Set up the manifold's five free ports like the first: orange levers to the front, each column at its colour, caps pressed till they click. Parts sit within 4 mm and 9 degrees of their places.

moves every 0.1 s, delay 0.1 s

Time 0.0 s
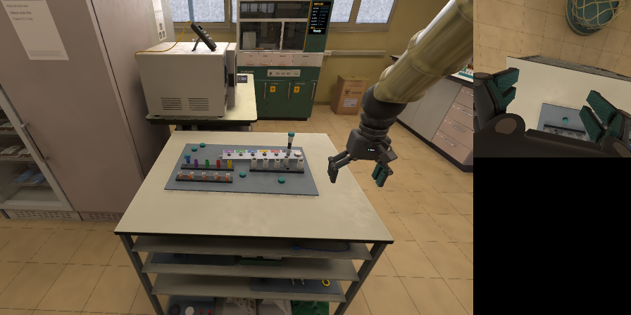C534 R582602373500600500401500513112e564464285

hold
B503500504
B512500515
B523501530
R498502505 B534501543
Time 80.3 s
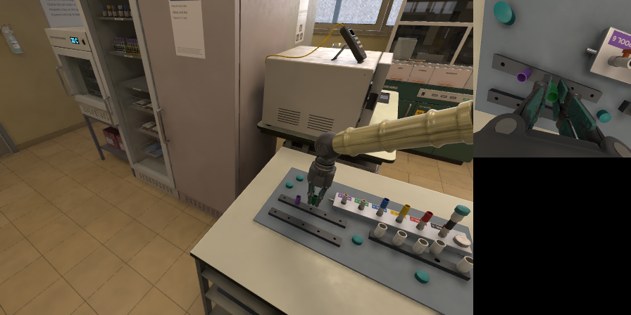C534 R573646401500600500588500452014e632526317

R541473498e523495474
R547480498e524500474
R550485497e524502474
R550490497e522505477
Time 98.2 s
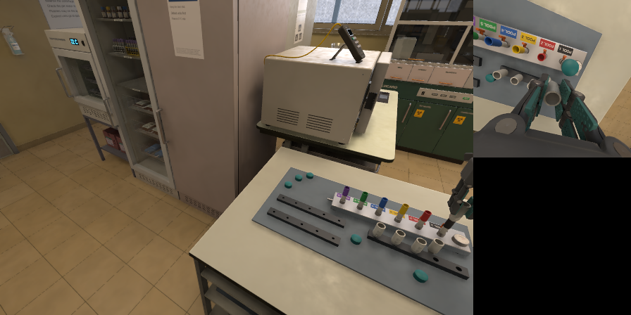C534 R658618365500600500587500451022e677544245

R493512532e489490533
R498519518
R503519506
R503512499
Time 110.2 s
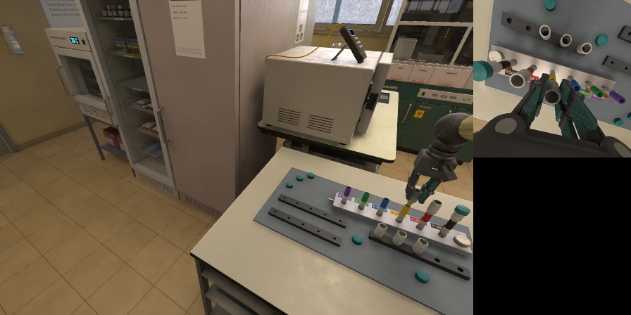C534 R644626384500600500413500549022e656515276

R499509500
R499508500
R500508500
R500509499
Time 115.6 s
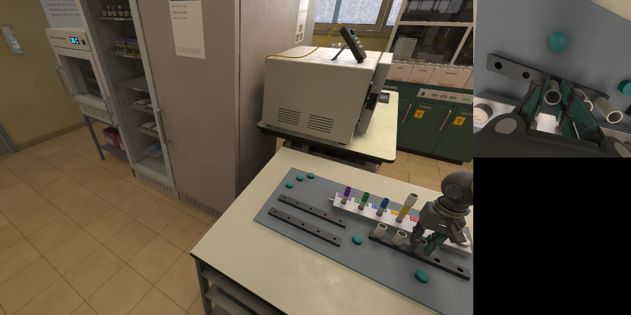C534 R642653356499600500413500549022e665521263

R499498500
R499486500
R499472501e499491488
R497460505e497487487
R495455511e493484493
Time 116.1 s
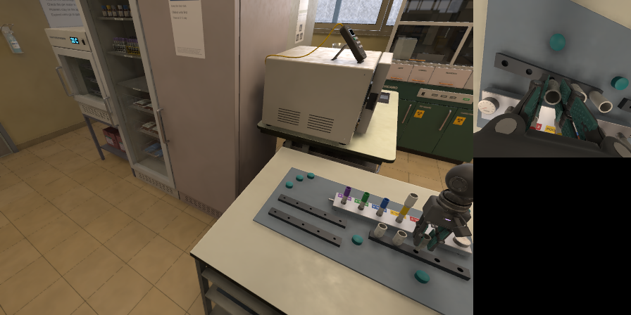C534 R642645356499600500413499549022e665519260

R493455521e489483503
R490458528e487485513
R488464534e485487522
R487469539e483489528
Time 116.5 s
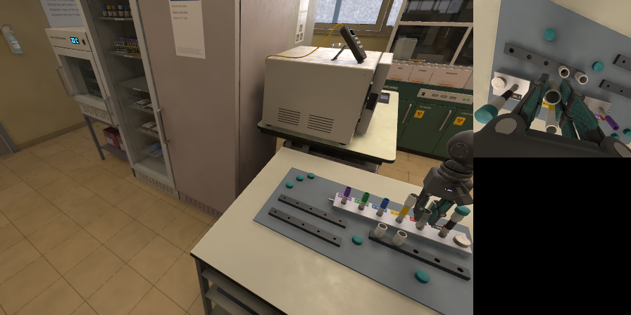C534 R638624368500600500413500549022e659511263

R485477543e481492534
R484485544e480495537
R486498540e483501537
R489511533e487507533
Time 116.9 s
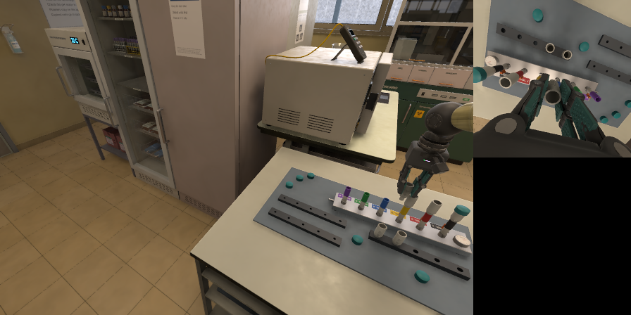C534 R632617385500600499413500549022e653509275

R494518519e494509522
R498517506
R500510500
R500504499
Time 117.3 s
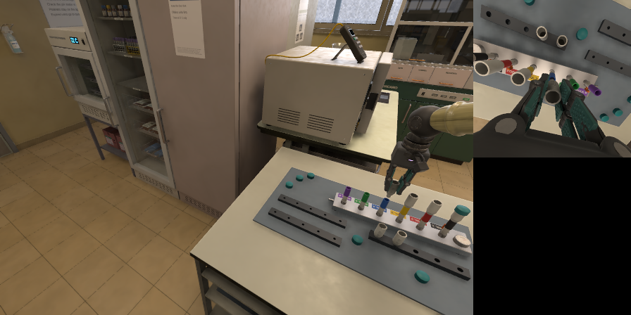C534 R630624392499600500413500549022e649512285

hold
hold
hold
R499500499
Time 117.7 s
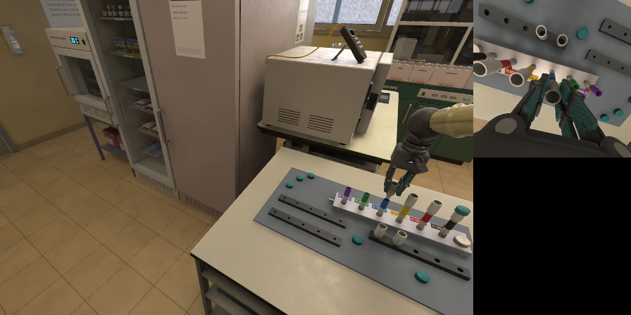C534 R630625392499600500413500549022e649512286

hold
hold
R500501500
R501504499501500501500
R500506499502500502500
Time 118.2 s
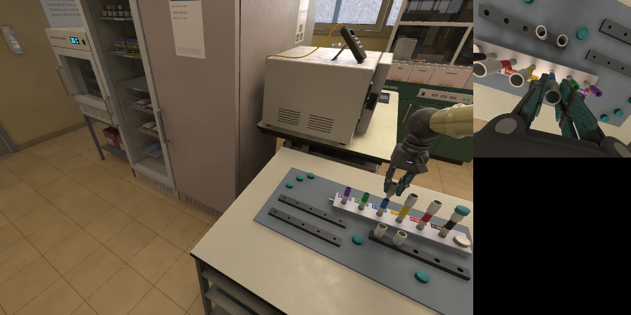C534 R630625392500600500413500549022e649512286

R500508499
R500509500
R500509500
R500509499
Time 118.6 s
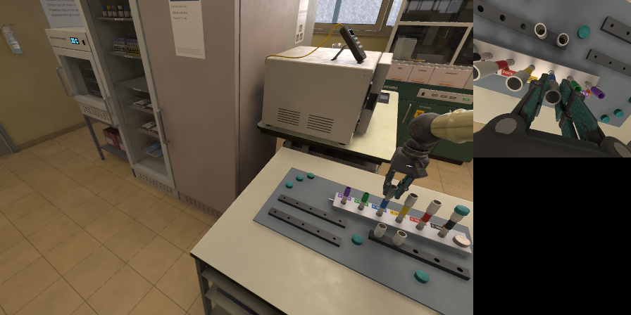C534 R631629392498600502413497549022e650514286

R500509499
R501508499
R501507500
R500508500
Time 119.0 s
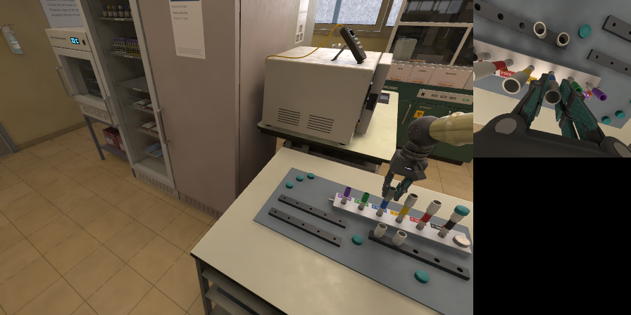C534 R631630391498600502413497549022e651514286

R500508500
R500508499
R500509499
hold
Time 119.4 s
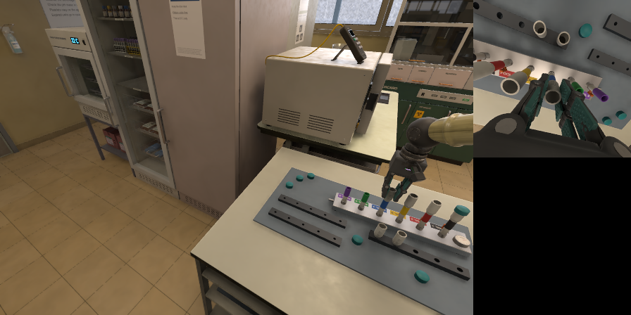C534 R631631392498600502413497549022e651515287

R501510499
hold
hold
R500507499
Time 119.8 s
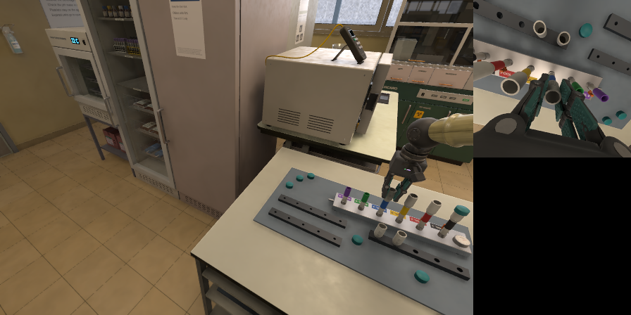C534 R631631392498600502413497549022e651515287

R500505499499500500512
R500504499
R500503499499500501517
R500498501
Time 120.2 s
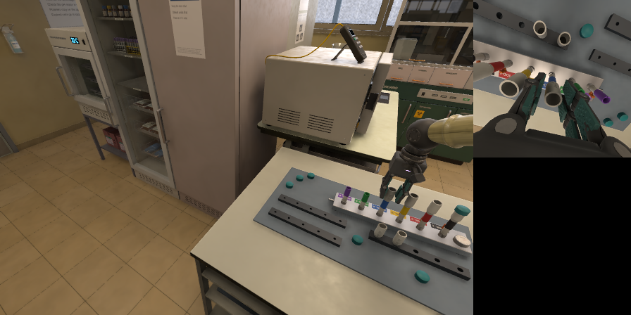C534 R631632391498600501413497549040e650515287

R500495500
R499486499500501499500
R499475499499501498500e496489493
R499462499499500498500e495485490
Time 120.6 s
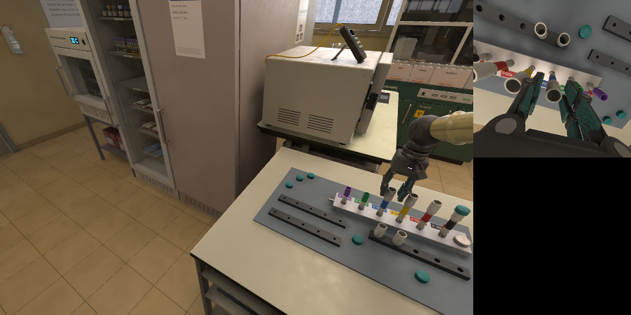C534 R631628391498600501413498549040e650514286

R499458494499500498504e496483486
R499474479499500499500e503486478
R499498465e511494471
R500518461e513500473
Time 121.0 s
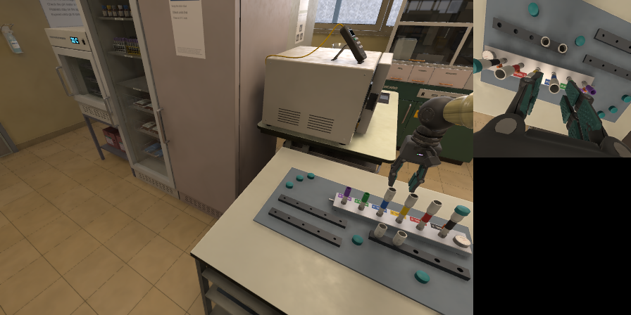C534 R631616383500600500413500549044e651507276

R500529462e513504478
R499534467e512507484
R498536470e510509490
R498535476e508509496
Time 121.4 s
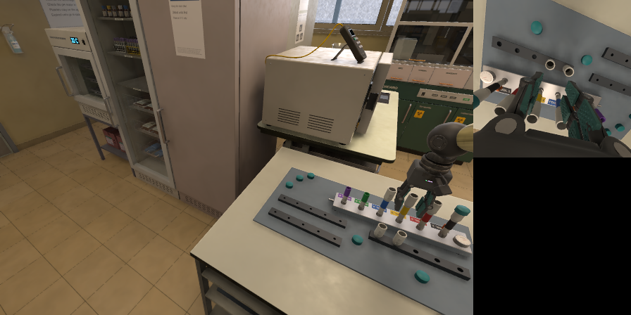C534 R631628369500600500413500549044e655508269

R499532483e506509501
R500526491e503508505
R499519497e501506506
R499510499e501503504
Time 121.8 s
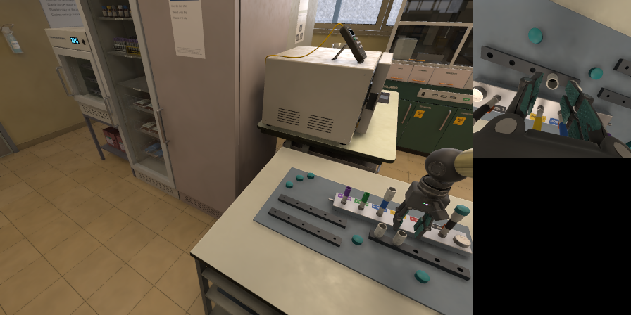C534 R631641363500600500413500549044e658512269

R499503500
hold
hold
R499508500
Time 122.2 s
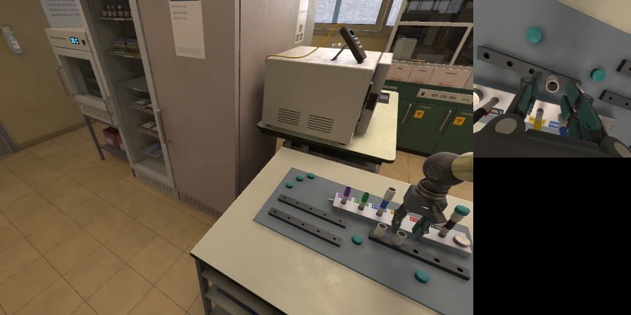C534 R631643363500600500413500549044e658513270

R499517500
R499521500
R499519500e502509509
R499514500
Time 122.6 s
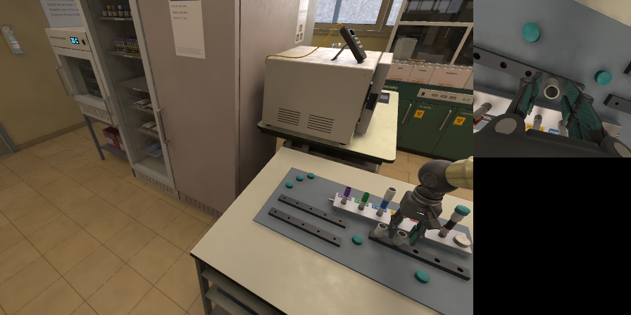C534 R630650363500600499413500549044e657515273

R500508500
R499503500
R499500500
hold
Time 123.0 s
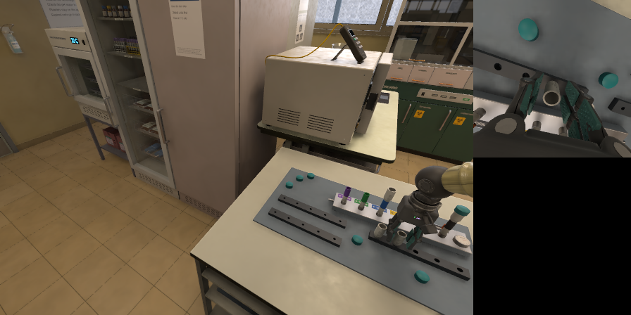C534 R630654363500600500413500549044e658517276

R500499500500499500469
hold
R499500500500500500500
hold
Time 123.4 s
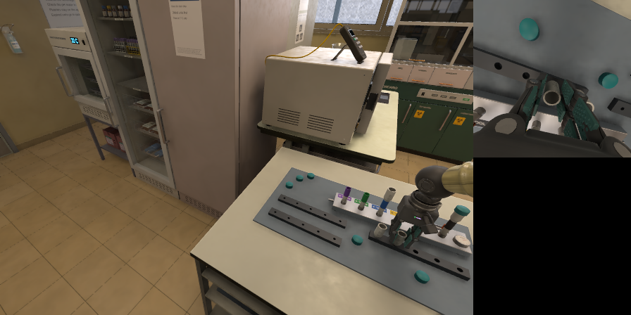C534 R630654363500600500413500549023e658517276

hold
hold
R500497500
R500487500
R499473500e500491486
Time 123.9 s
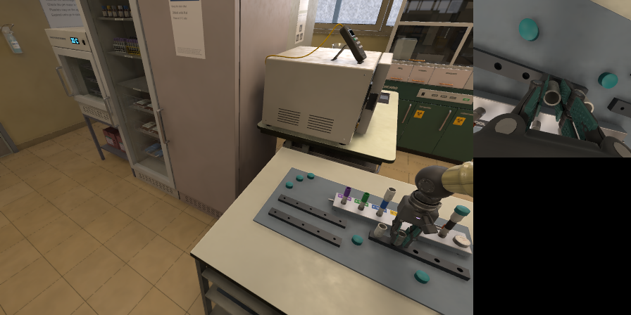C534 R630653363500600500413500549022e658517275

R497461504e498487485
R495454509e495485488
R493454517e491484496
R491457522e489486503
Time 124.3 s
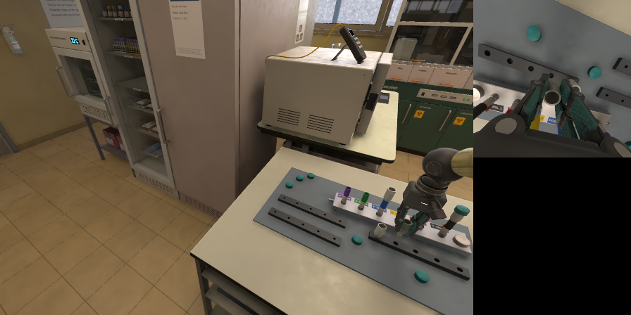C534 R629635366500600500413500549022e656510269

R489460527e487487510
R488463531e485489515
R486467535e482491522
R485474539e481494527
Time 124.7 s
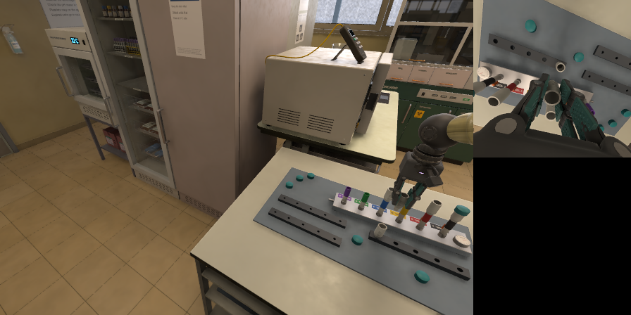C534 R625620377500600500413500549022e651506273

R484486542e480499533
R484499541e481504537
R488516531e487509532
R493528519e493512524
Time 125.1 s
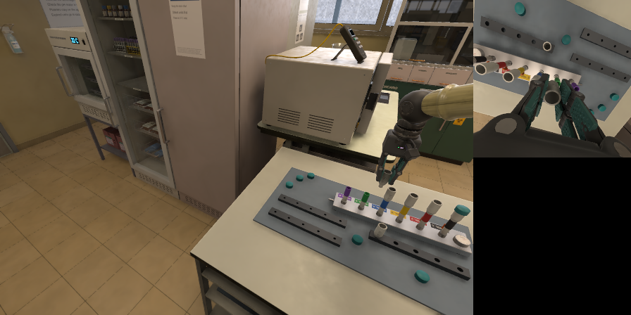C534 R619613394500600499413501549022e643505288

R498528508e498512514
R499520501e501508507
R499511499
R499504499
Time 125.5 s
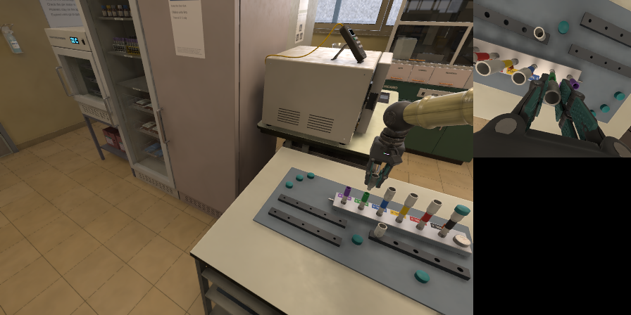C534 R617624399500600499413500549022e640510295

hold
hold
hold
hold
hold
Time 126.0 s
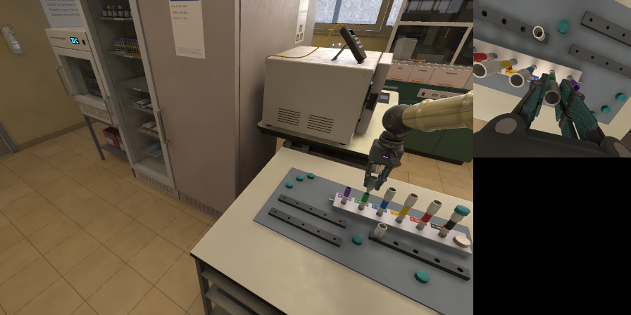C534 R617625399500600500413500549022e641510296

R500500499
hold
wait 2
R499501500
R500503500
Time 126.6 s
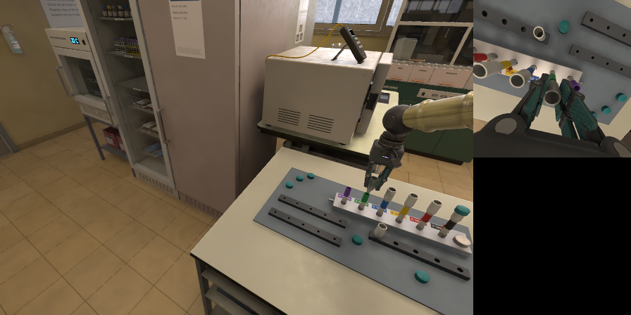C534 R617626399500600500413500549022e641510295

R500506500
R499509500
R499510500
R500509500
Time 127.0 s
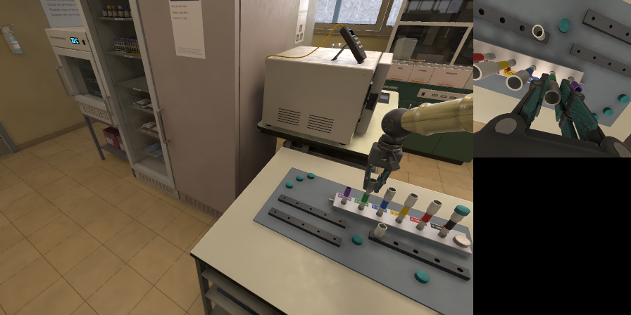C534 R617629399500600500413500549022e641511296

R500508499
R501509499
R501509500
R501509500
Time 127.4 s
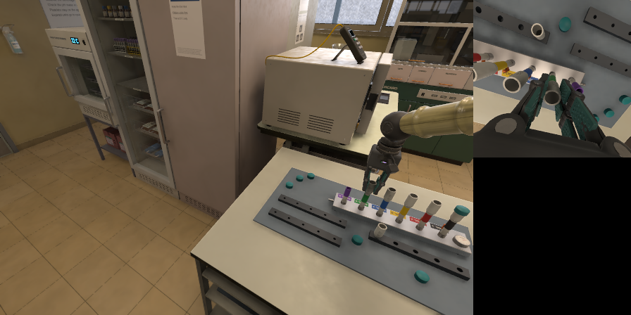C534 R617630399500600500413500549022e641512298

R500509500
R500509499
R500508499
R500508500
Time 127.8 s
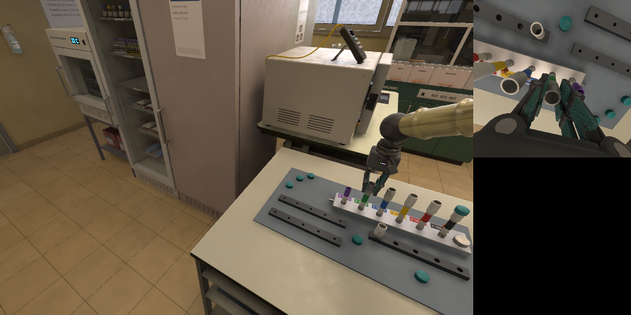C534 R617632399500600500413500549022e641512298

R501508500
hold
hold
R501507499
R500505499500500500513
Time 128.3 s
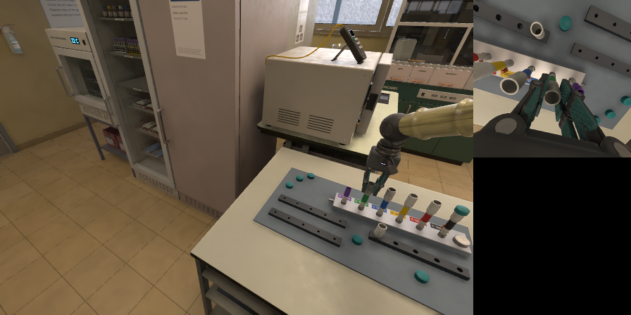C534 R617632399500600500413500549022e641512298

R500504499
R500502500500500500514
hold
R499495500
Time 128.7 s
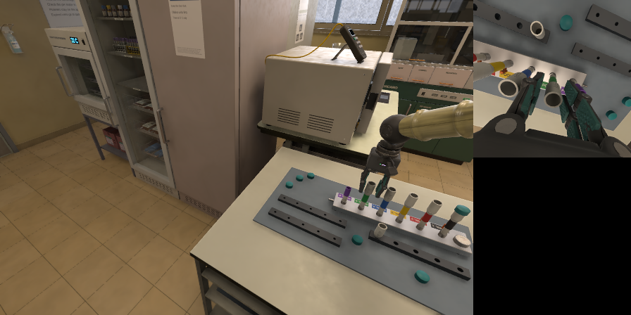C534 R617633399500600500413500549040e641512298

R499486500
R500475500
R500463498e500487486
R499459493500500500504e502486482
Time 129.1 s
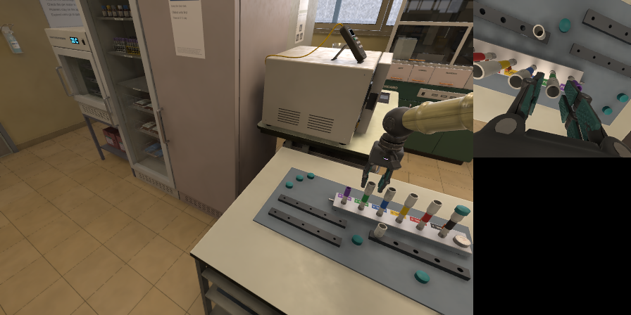C534 R617625399500600500413500549040e640510296

R500474479e507487476
R502497465e512491472
R503518460e514498475
R502528462e513502481
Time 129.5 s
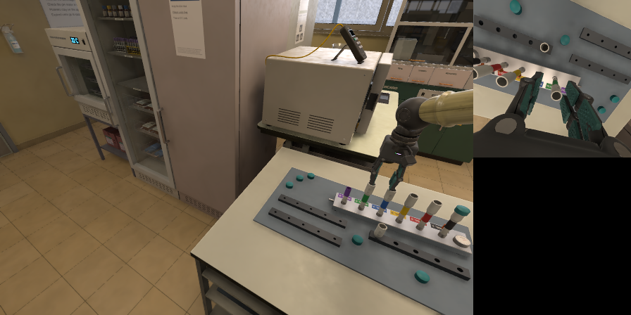C534 R618618388500600501413499549044e644504286

R501534466e512505487
R501536470e510507493
R501536476e508509498
R501533483e505509503
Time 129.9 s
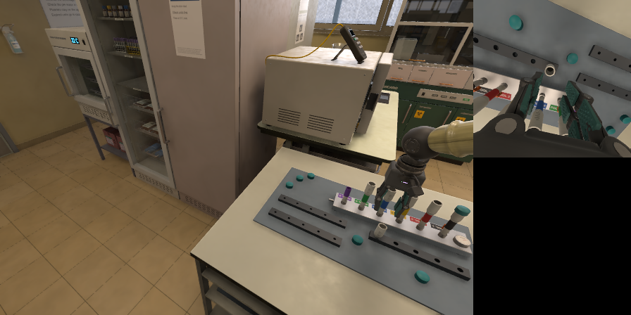C534 R619633374500600501413499549044e649506279

R500526491e502508506
R499518497e501506507
R499509499e500504505
R499504500e500502503
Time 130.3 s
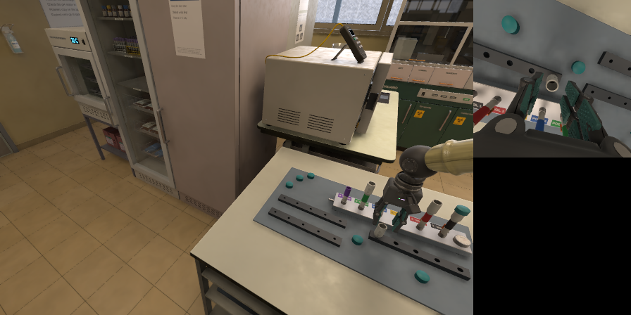C534 R619643370500600500413500549044e650510281

Re500501501
hold
hold
hold
R500507500
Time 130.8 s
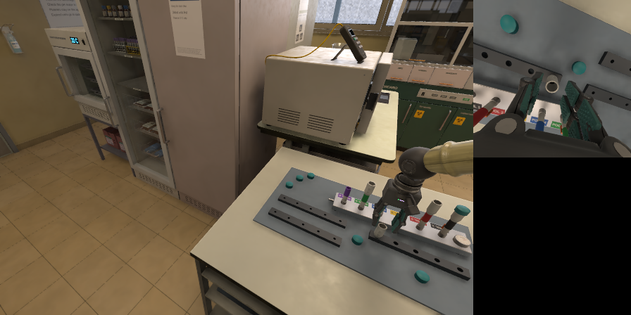C534 R619644371500600500413500549044e650510282

R500515500500501499500
R500520500e499508511
R499519500
R499513500
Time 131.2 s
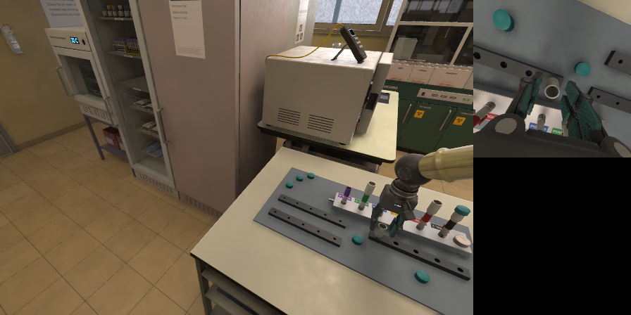C534 R619650370501600500413501549043e650512285

R499507500
hold
hold
R500499499500500500470
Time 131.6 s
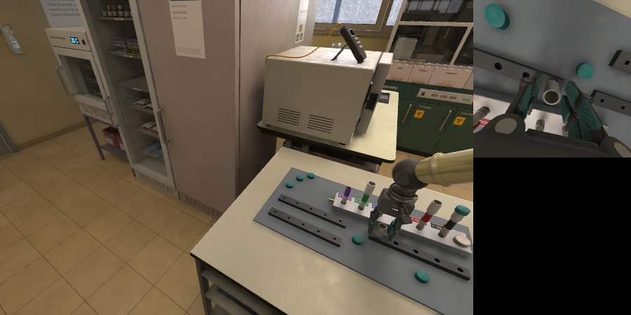C534 R619653371501600500413500550044e649513287

hold
R500500500
hold
R499498500
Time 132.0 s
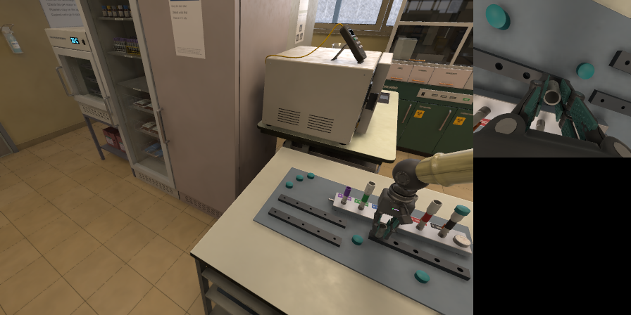C534 R619653371500600500413500550022e649513287

R499486500
R499472500
R498459502e501486481
R496452506e500486482
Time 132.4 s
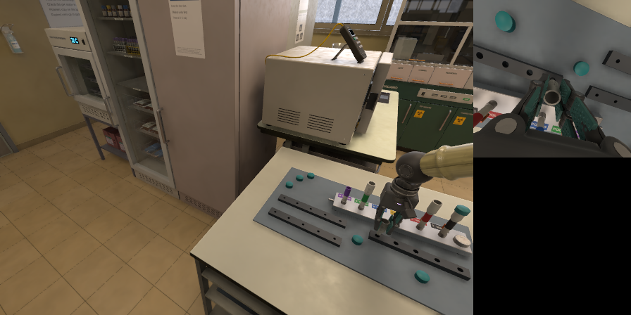C534 R619645371500600500413500550022e649511284

R494451514e494485490
R491455521e489486499
R487459527e486489508
R485462532e484491514
